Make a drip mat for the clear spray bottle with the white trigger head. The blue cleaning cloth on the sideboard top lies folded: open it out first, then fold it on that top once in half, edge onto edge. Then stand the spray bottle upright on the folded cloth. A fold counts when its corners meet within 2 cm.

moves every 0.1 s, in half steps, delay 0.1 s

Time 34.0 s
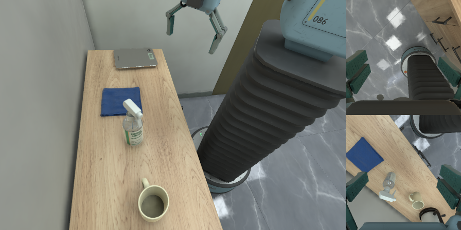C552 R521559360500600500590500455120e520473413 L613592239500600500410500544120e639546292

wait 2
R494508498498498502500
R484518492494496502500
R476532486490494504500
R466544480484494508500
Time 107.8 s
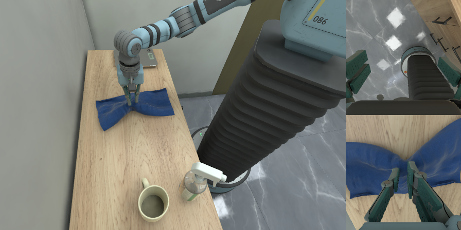C552 R477626363500600500402500480014e518567407 L613592239500600500410500544120e639546292

R506542488
R504540490
R504532490
R504524488
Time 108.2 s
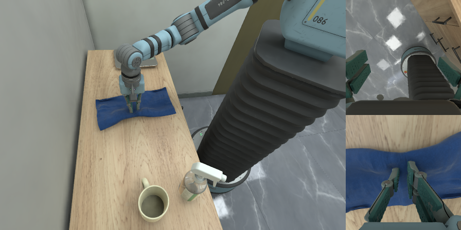C552 R478636361501600500402501480014e521571402 L613592239500600500410500544120e639546292

R504514480
R508506470
R508504464
R508500464
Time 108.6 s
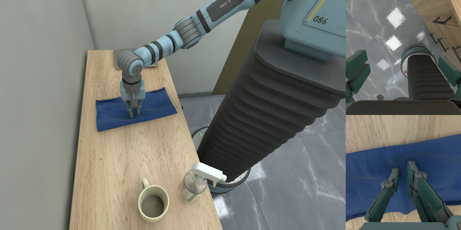C552 R479638357500600500402500480014e523572397 L613592240500600500410500544120e639546292

R506482476500498500500
R506460484498494500515
R512442482498484500500
R520438472500474500522
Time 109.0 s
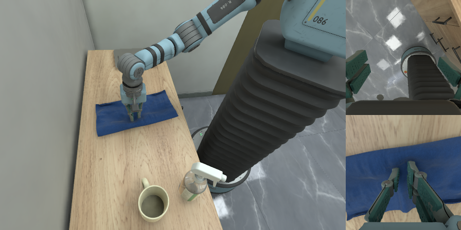C552 R480635352500600500402500478014e523572394 L613592239500600500410500544120e639546292

R520446472500472500500
R516460476500478498500
R510478486500486498500
hold
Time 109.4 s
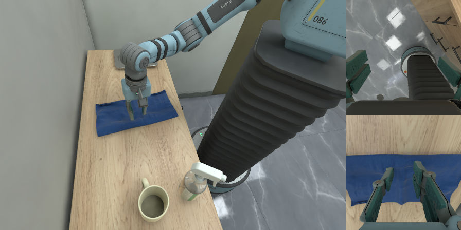C552 R484625347499600500407499464036e523572393 L613592240500600500410500544120e639546292

hold
hold
R522502502498492504520
R550504502498480508540
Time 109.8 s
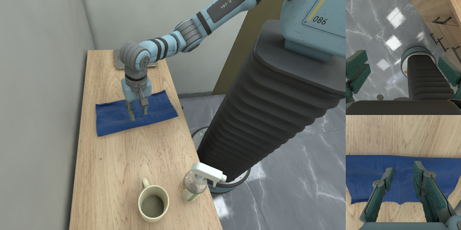C552 R484623346500600500408500460036e523572392 L613592239500600500410500544120e639546292

R578508506496468512540
R590508506494464514540
R584508506494468512540
R566508504496474508500
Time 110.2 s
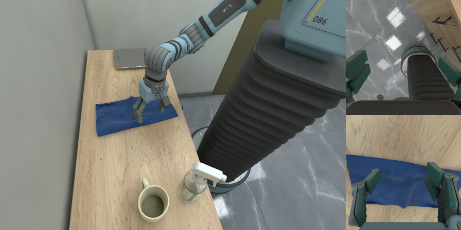C552 R495624346493600497416492446082e530579401 L613592239500600500410500544120e639546292

R536506502
R512504502500494498500
hold
R500500500
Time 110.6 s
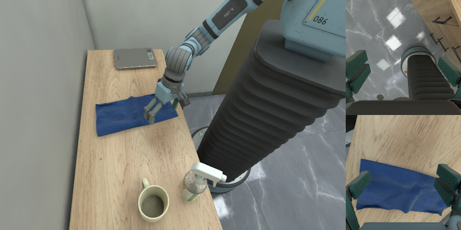C552 R506625347488599492426486434112e535582406 L613592239500600500410500544120e639546292

R504498500500500500500
R522498496498494504500
R544498492494488508500
R570498488492480510500
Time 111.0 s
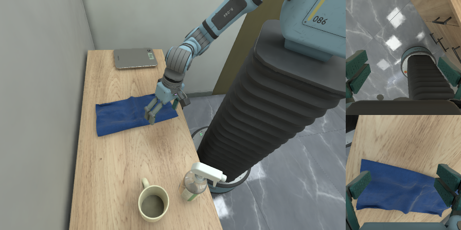C552 R508625347488599492427485433112e536583406 L613592239500600500410500544120e639546292

R582498484490476512500
R574498486492478510500
R558498488494482508500
R532498494
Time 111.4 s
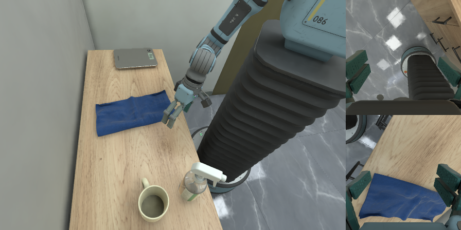C552 R522625344481597483439475424112e551590407 L613592239500600500410500544120e639546292

R510500498
hold
hold
R502496492498488508500
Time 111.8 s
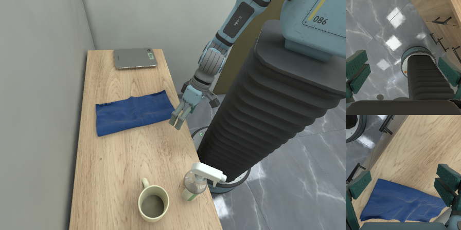C552 R526625343480596481443473422112e556592407 L613592239500600500410500544120e639546292

R506494480496474520500
R510490468494460530500
R512488462494452536500
R512486458494446540500
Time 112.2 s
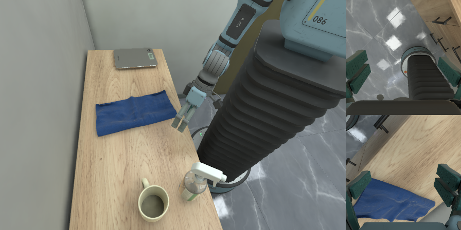C552 R527624340473593475459466415112e563593405 L613592239500600500410500544120e639546292

R512486458492444542497
R512484458492444544500
R514484458490444544500
R514484458490444542500
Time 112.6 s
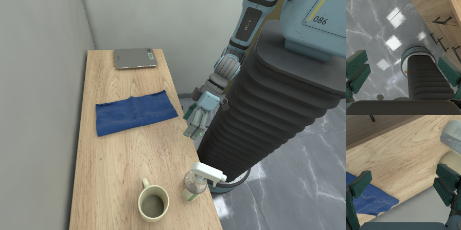C552 R530621331461582458506457410109e578594405 L613592239500600500410500544120e639546292

R514486458490444542500
R514484456490442544500
R516486456492444544500
R516486456492444546500
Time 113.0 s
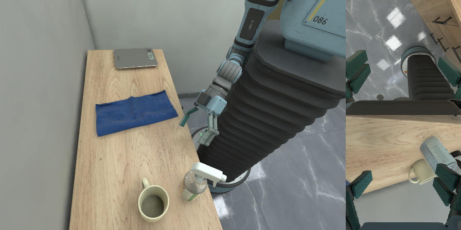C552 R532618322459567438553462424109e583593409 L613592239500600500410500544120e639546292

R516486458492444546500
R516484458492444546500
R516484460494446542500
R512488468496454536500
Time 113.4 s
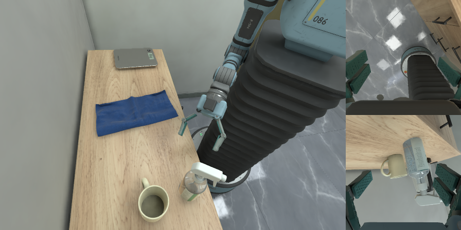C552 R536615313468551421587483453109e581593412 L613592239500600500410500544120e639546292

R510492476496464526500
R506496488496482514500
R502498496
R500498500500498500500
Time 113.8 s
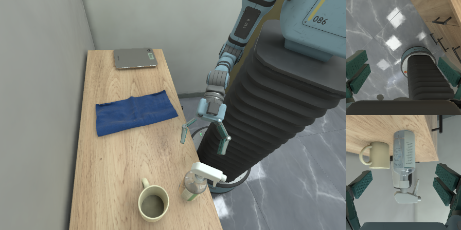C552 R538613308479544413597500476109e576593412 L613592239500600500410500544120e639546292

hold
hold
R496508480
R492516460
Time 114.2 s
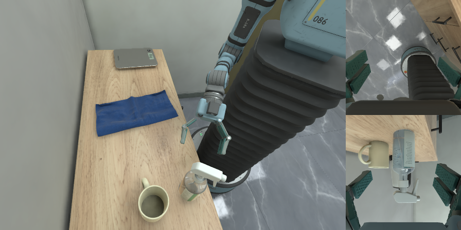C552 R538613308479544413597500477109e575593412 L613592239500600500410500544120e639546292

R490522448
R488524444498500500492
R490522448
R490520456500500500485
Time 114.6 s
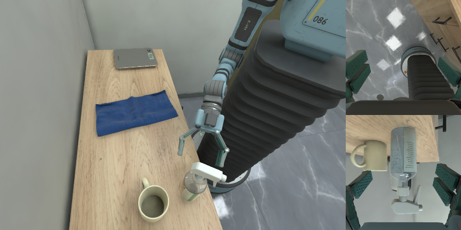C552 R536617298479543412597500477109e574594402 L613592239500600500410500544120e639546292

R492520462
R492520462502500498494
R492520464
R492516466
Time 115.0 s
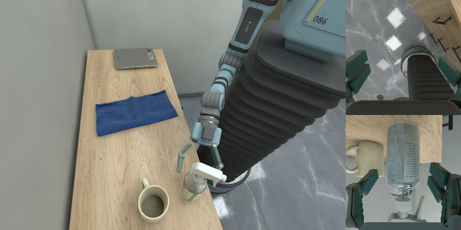C552 R534621289480543412597500477088e572594393 L613592239500600500410500544120e639546292

R494510480
R498504494
hold
R500500502500502500473
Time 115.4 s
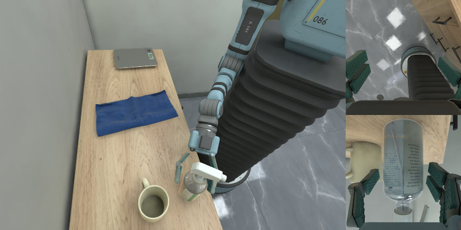C552 R532624284480544412597500477088e570593389 L613592239500600500410500544120e639546292

R500500500
hold
hold
hold
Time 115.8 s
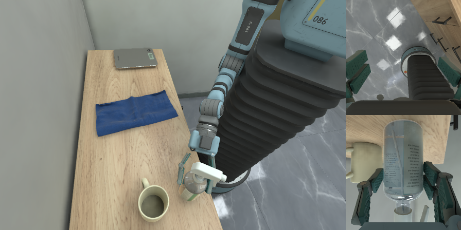C552 R532624284479544413597500476065e571593388 L613592239500600500410500544120e639546292

hold
R500500500500500500495
hold
R500496500
R500476500
R500454500
R500444500
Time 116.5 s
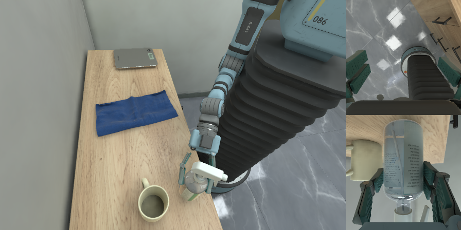C552 R532621284479545413597500476065e571593389 L613592239500600500410500544120e639546292

R500446500
R502462500
hold
hold
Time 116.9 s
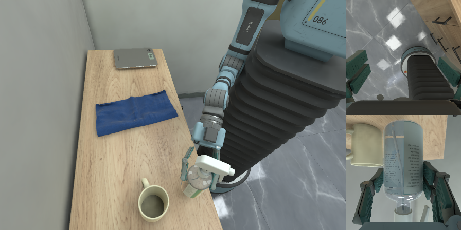C552 R532612284479544413597500476065e571593388 L613592239500600500410500544120e639546292

hold
R488498522498504500500
R476498544500512500500
R464498570500518500500
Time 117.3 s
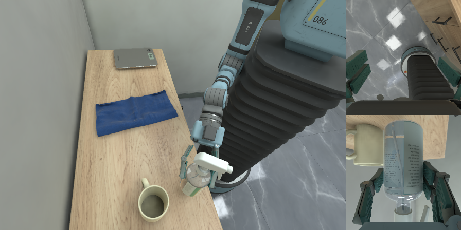C552 R531613287477544413597499475065e571593390 L613592239500600500410500544120e639546292

R454498586500524502500
R448500596498528502500
R446500596500530502500
R446500598500530502500
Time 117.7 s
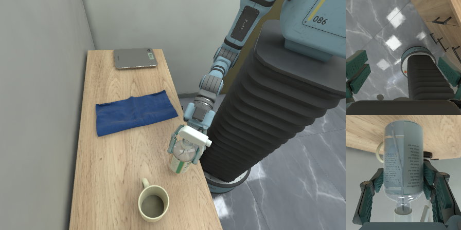C552 R522612304464544418591499459065e569594404 L613592239500600500410500544120e639546292

R448498598500530502500
R446498598500530502500
R446500600500530502500
R446500598500530502500
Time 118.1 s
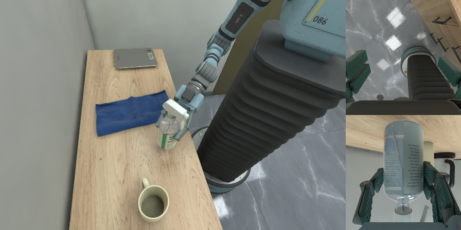C552 R511612324449544426582499442065e563590421 L613592239500600500410500544120e639546292

R446498600500532502500
R448498598502532502500
R448500600500530502500
R448500598500530502500
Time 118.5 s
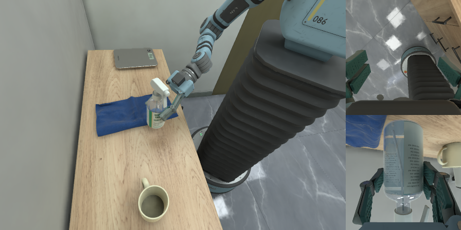C552 R500612344435544438569499427065e554582436 L613592239500600500410500544120e639546292

R448500598500530502500
R456510580502526502500
R470522556502518504500
R484534532
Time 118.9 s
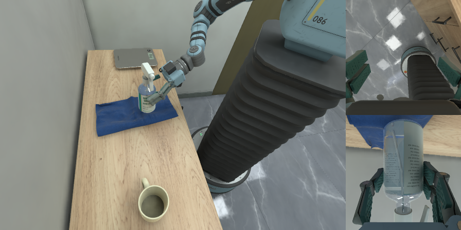C552 R491614362425544450555499417065e545571446 L612592240500600500410500544120e639546292

R496540512
R500536502
R502528502500502498500
R502516502
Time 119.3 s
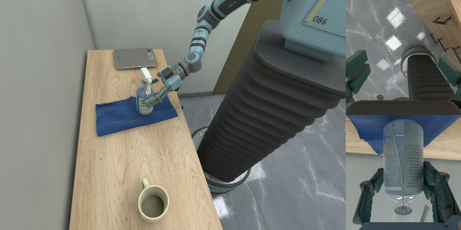C552 R489622364423543452553500415065e550574445 L613592239500600500410500544120e639546292

hold
hold
hold
R500500500500500500534
hold
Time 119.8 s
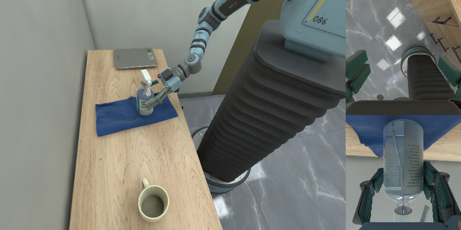C552 R489623364424544453552499415065e551575444 L613592239500600500410500544120e639546292

hold
hold
hold
hold
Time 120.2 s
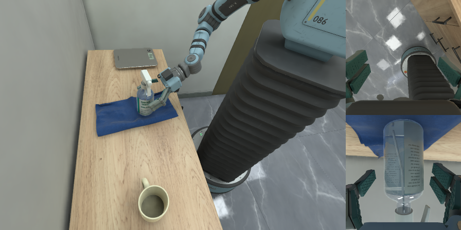C552 R489623364424544453552499415100e551575444 L613592239500600500410500544120e639546292

R502498502500500500503
R516490510
R532480520500500500507
R550468532
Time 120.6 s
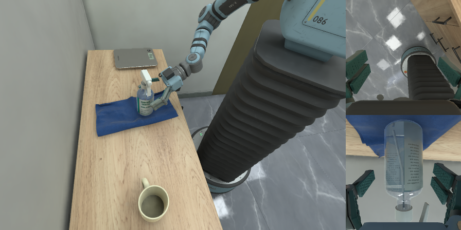C552 R491622365424544453552499415104e551575445 L613592239500600500410500544120e639546292

R564458540
R566448540500500502500
R562442538
R550448530
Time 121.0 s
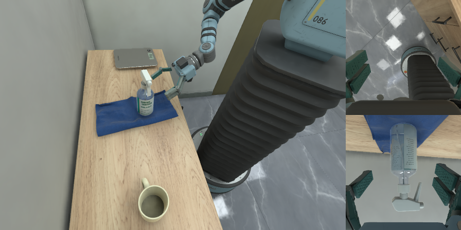C552 R504613373424544453553500415108e555567455 L613592240500600500410500544120e639546292

R536460522
R516478512
R506490504
R500498500
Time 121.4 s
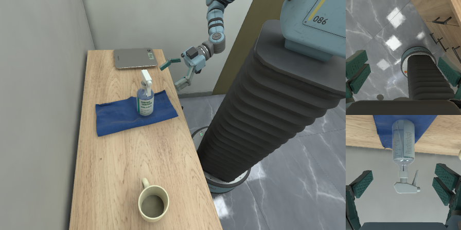C552 R510606377424544453553500415108e558560461 L613592239500600500410500544120e639546292

hold
hold
hold
hold
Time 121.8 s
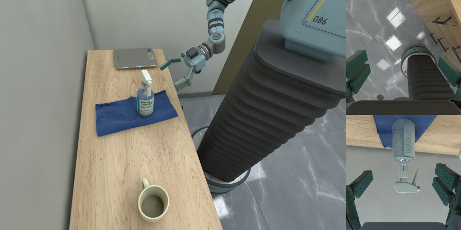C552 R510606377423544453552500415108e558560461 L613592239500600500410500544120e639546292

hold
hold
hold
hold
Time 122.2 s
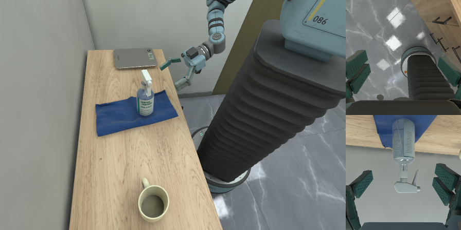C552 R510606377423543453552500415108e558560461 L613592239500600500410500544120e639546292

done
